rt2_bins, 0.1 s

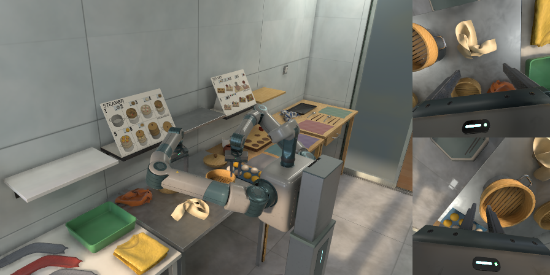R 421 -93 165, 16 -20 -97, 80 60 0, 30. L 596 210 205, 0 0 -100, 0 100 0, 128. Base. Camera -549 1257 1126, 61 -68 -40, -74 -67 1

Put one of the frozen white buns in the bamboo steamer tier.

0 131 120 129 131 130 130 115 128 128 128 128 128 128 0 128 128 128
